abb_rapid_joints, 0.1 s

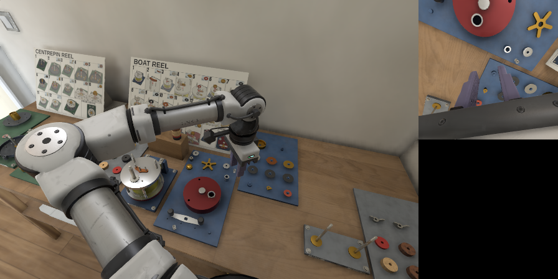R joints -72 101 84 123 -102 -89 1, 636 65 135, 0 0 -100, 79 62 0, 33. Torso joints 645. Base. Head 18 43. Camera 249 26 602, 70 23 -68, 31 -95 0
MoveAbsJ [-71.7,101.1,84.3,122.5,-102.5,-89.0,0.7], vmax, fine, tool0;
g_MoveTo 32.6;
Set_torso [644.7];
Set_base [0.0,0.0,0.0];
Set_head [18.0,42.9];

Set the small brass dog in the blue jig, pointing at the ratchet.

MoveAbsJ [-65.5,99.5,86.4,121.3,-100.1,-87.9,10.6], vmax, fine, tool0;
Set_torso [645.7];
Set_base [-0.1,0.1,0.0];
Set_head [17.9,43.0];
